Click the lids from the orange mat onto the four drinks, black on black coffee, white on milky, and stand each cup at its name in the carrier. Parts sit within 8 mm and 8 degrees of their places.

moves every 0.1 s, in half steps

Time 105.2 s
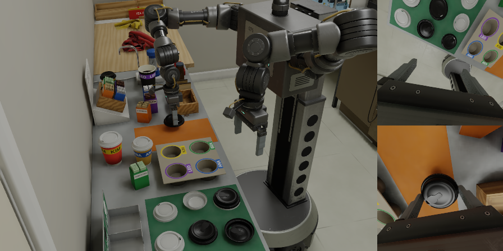C535 R475729590503599486482514597086e458636653 L536672469500600500460500592110e596586464

hold
R496484511e501480509
R492468525
R484448547
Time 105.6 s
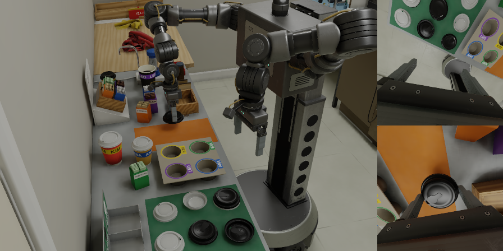C535 R474725593503599486482514597086e458632655 L536672469500600500460500592110e596586464

R478440569
R468434593
R462438610
R458446619
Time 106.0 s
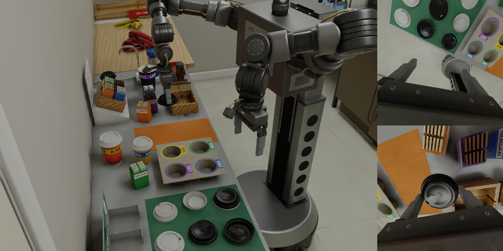C535 R467712612502599486482514597086e460624675 L536672469500600500460500592110e596586464

R458452623e538470629
R458456625
R458458625
R458460625
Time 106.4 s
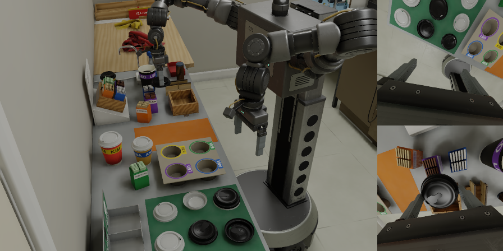C535 R458703637503599486482514597086e469620701 L536672469500600500460500592110e596586464

R455462626e557494595
R454464628e560486583
R456466624e556490571
R462472610
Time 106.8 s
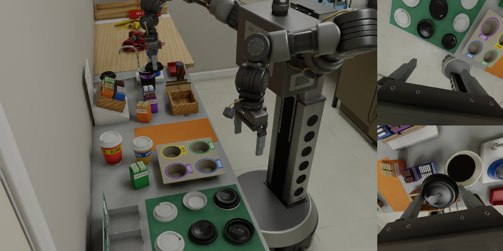C535 R450696662503599486482515597086e481619720 L536672469500600500460500592110e596586464

R469478591
R475486565e520500521
R483490543e513488510
R490494520e507486503
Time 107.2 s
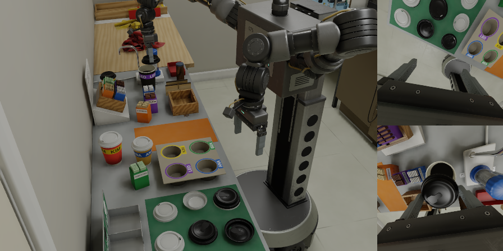C535 R446694675503599486482514597086e487619726 L536672469500600500460500592110e596586464

hold
hold
hold
hold
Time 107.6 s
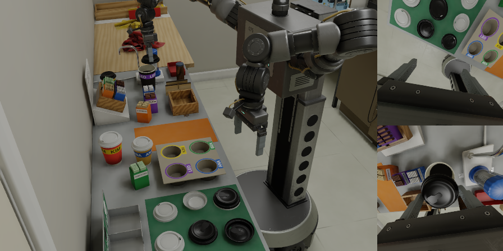C535 R445693675502599486482514597086e487618726 L536672469500600500460500592110e596586464

hold
hold
hold
hold
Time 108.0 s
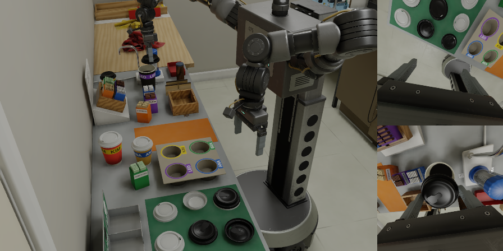C535 R445693675502599486482514597086e487618726 L536672469500600500460500592110e596586464

hold
hold
R492510499
R484522496
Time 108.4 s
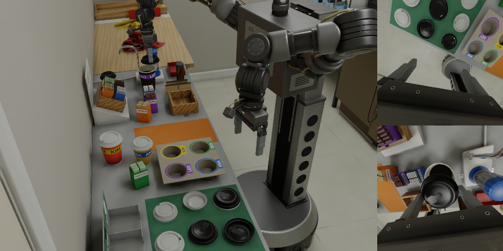C535 R444695675503599487482514597086e487618725 L537672469500600500460500592110e596586464

R474536494
R471544493
R481540495
R493530497
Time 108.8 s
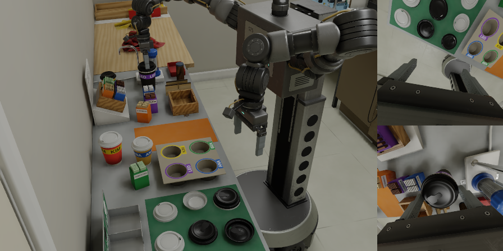C535 R440702674503599487482514597086e483620722 L536672469500600500460500592110e596586464

R500518500
R500512500500500500510
hold
hold
